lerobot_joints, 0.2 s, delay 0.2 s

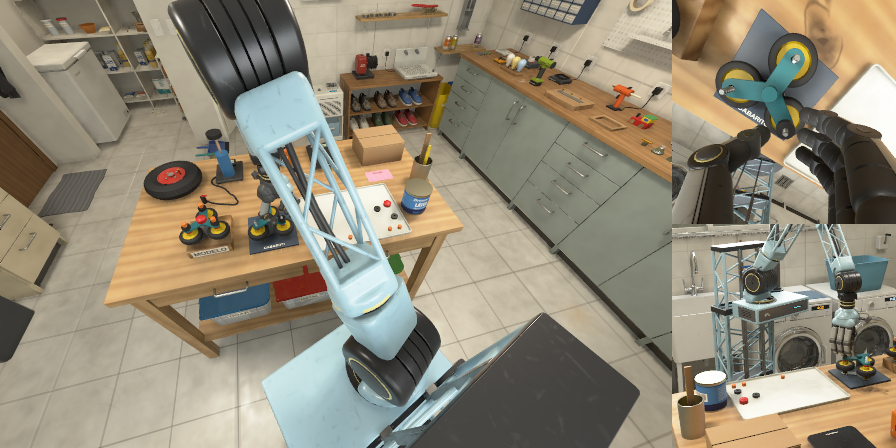R joints -14 30 -22 113 17 39 58, 656 -34 1006, 0 0 -100, 25 -97 0, 36, tips 0 -30 176, 30 28 178, 0 29 178, -30 28 178. Torso joints 563. Camera 4 160 1710, 54 -37 -76, -56 -83 0
{"j1.pos": -14.1, "j2.pos": 30.4, "j3.pos": -21.5, "j4.pos": 113.2, "j5.pos": 16.8, "j6.pos": 39.3, "j7.pos": 58.0, "grip.pos": 23, "thumb_x.pos": 0.0, "thumb_y.pos": -30.5, "thumb_z.pos": 175.8, "index_x.pos": 30.3, "index_y.pos": 28.1, "index_z.pos": 178.1, "middle_x.pos": 0.0, "middle_y.pos": 28.5, "middle_z.pos": 178.4, "ring_x.pos": -30.3, "ring_y.pos": 28.5, "ring_z.pos": 178.0, "t1.pos": 562.7}

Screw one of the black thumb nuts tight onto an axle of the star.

{"j1.pos": -4.6, "j2.pos": 28.9, "j3.pos": -9.9, "j4.pos": 113.3, "j5.pos": 7.8, "j6.pos": 38.4, "j7.pos": 20.4, "grip.pos": 24, "thumb_x.pos": 0.0, "thumb_y.pos": -30.3, "thumb_z.pos": 175.7, "index_x.pos": 30.3, "index_y.pos": 27.6, "index_z.pos": 178.1, "middle_x.pos": 0.0, "middle_y.pos": 29.0, "middle_z.pos": 178.4, "ring_x.pos": -30.3, "ring_y.pos": 28.3, "ring_z.pos": 178.0, "t1.pos": 562.7}
